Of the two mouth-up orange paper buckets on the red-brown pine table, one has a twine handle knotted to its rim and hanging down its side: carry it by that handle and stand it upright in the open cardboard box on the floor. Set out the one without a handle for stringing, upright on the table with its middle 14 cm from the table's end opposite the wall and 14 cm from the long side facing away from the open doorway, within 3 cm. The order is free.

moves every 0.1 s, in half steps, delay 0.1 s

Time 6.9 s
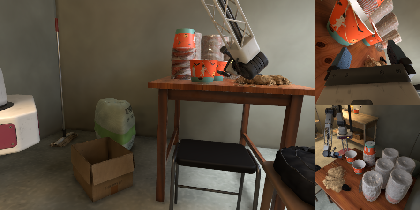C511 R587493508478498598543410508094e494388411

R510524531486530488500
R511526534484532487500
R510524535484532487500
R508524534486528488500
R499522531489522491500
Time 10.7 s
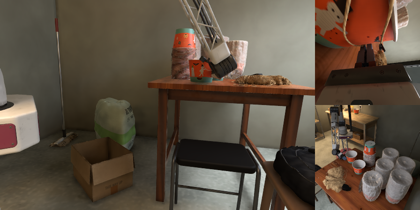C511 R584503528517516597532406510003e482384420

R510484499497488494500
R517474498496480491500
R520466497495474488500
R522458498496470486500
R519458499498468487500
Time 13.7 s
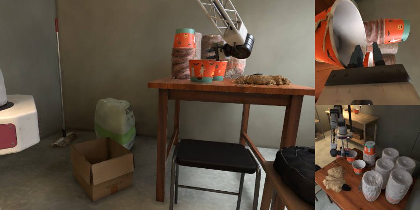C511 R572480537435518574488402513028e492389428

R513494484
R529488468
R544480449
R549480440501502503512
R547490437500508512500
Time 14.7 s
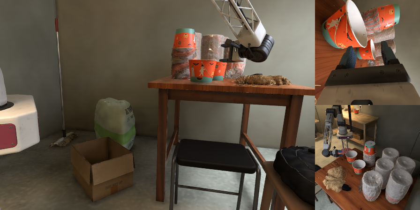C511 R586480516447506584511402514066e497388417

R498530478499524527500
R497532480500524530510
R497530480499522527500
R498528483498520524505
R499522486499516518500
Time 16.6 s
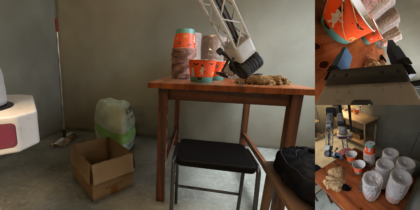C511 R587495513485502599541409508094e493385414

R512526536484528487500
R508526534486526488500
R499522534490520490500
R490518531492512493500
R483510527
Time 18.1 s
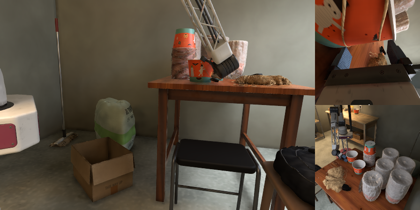C511 R584503529511516598531406512094e485384422

R500500500500500500460
R500500500500500500460
R500500500500500500460
hold
R500500500500500500460
R500500500500500500460
R500500500500500500460
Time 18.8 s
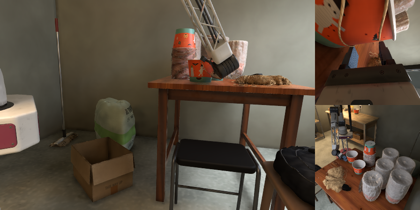C511 R584503529511516598531406512054e485384422

R500500500500500500460
R500500500500500500466
hold
hold
hold
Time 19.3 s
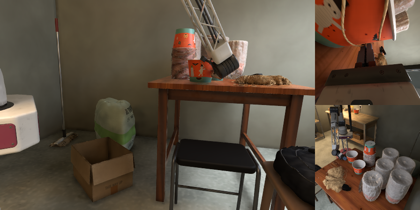C511 R584503529511516598531406512002e485384422

hold
R497500501
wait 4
R499500502
hold
hold
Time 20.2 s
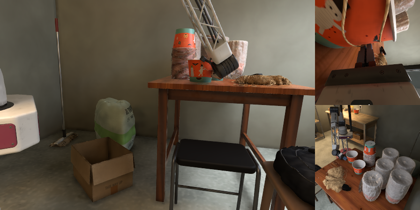C511 R583503530511516598531406512002e484384422

R500500500
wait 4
R503494499500498500500
R507490499499496497500
R509488500499494497500
R507490499499494497500
R507488499499494497500
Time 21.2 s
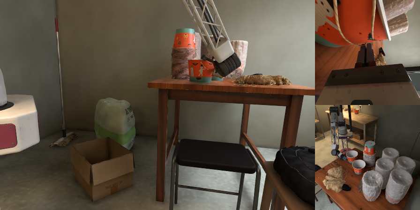C511 R584501530508516598530405513002e485383422

R507488499499494497500
R505492498
hold
R500500500
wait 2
R502496501499496497500
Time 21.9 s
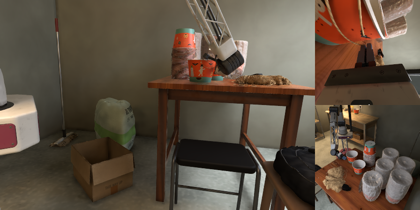C511 R586499529505517598528405514002e486383421

R506490501498492495500
R509484500497488494500
R510482499497484494500
R510478499498480492500
R511474501499476490500
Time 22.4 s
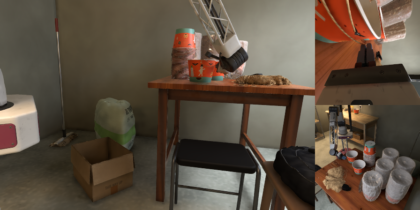C511 R587496530498518598523404518002e488383421

R508468502500474488500
R505468503501474489500
R503462504503474490500
R500462504503474490500
R496462507505472491500
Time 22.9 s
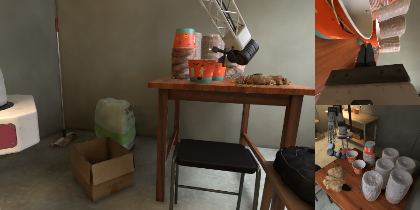C511 R589488530477519596509403521002e492383421

R493464508504472493500
R488470509504472493500
R483472511506472494500
R475480511505472496500
R471480511503474495500
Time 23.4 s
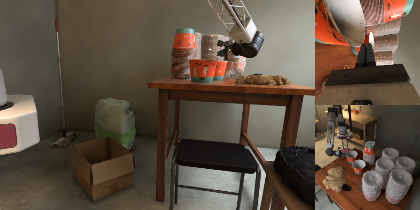C511 R586479532455518588497402518002e495385423

R468484512503474495500e497510514
R468490512502476497500e497514514
R473494512501480498500
R476494510501484498500
R483496506503488499500
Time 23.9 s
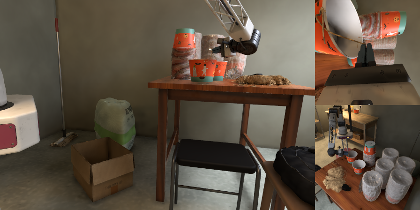C511 R579475535438518576489402514002e495387427

R488496505503492499526
R488500505500496500500
R487502507
R486506508
R487510507
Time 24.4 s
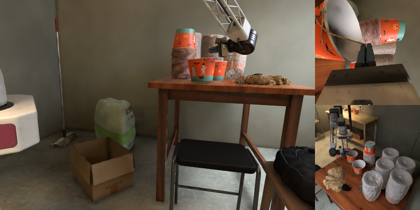C511 R574475537433518572488402513002e494387429

R488514505
R489516503
R489518503
R492518502
R495512502
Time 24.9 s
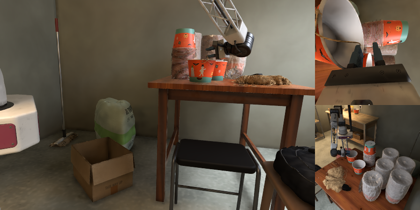C511 R571478538433518572488402513028e493388430

hold
R500500500
hold
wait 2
R497506501496500495500
R496510503491500491500
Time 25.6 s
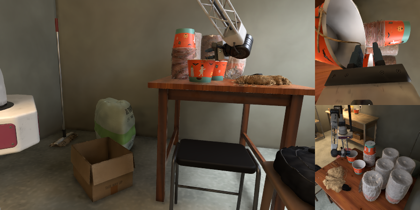C511 R571480539433518572488402513028e493389430

R494512503486500488500
R492516502484500487500
R488512500488500489500
R488508498492500493500
R486502497496500495500
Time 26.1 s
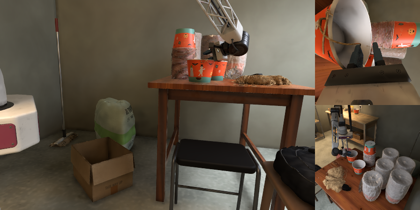C511 R568484539436532569478405524028e490386430

R487504495
hold
R498500499
R500498500
hold
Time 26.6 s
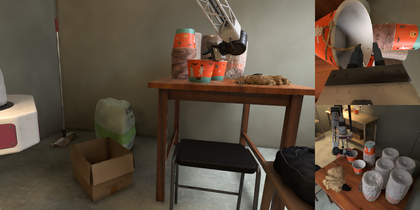C511 R566484538436534569477406525028e488384430

hold
R503500499497506496500
R507500499493514492500
R512500500491522488500
R515502502489526487500
R515502502489528487500
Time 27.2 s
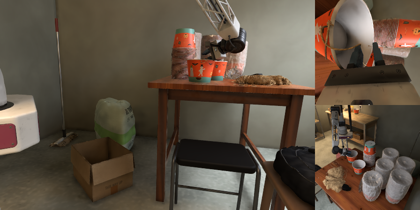C511 R568484538445540573474408531028e486380428

R514500499489528487500
R512498500491522488500
R507500499493516492500
hold
hold
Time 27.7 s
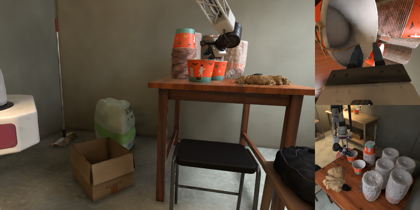C511 R571484538466551579473414544028e480374425

R500502500
hold
hold
R500498496502506501500
R499498493504514500500
R500496488508522502500
